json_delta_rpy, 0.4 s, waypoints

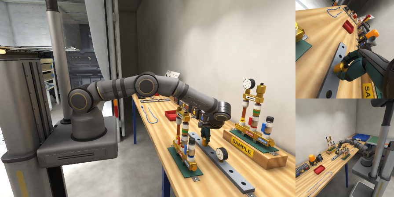R 604 -47 50, 0 0 -100, 26 97 0, 26, tips 13 20 104, 20 58 105, 5 58 105. Base. Camera 188 -637 447, 20 94 -27, 98 -21 -1

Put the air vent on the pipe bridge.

{"arm": {"position": {"x": -5.9, "y": -2.8, "z": 74.6}, "rotation": {"roll": 0.0, "pitch": 0.0, "yaw": 10.4}, "grip": 0.14, "thumb": {"thumb_x": 0.9, "thumb_y": 12.8, "thumb_z": -2.9}, "index": {"index_x": -1.1, "index_y": -7.3, "index_z": -2.0}, "middle": {"middle_x": 0.1, "middle_y": -7.4, "middle_z": -2.7}}, "base": {"forward": 0.0, "left": -0.1, "turn_left": 0.0}}
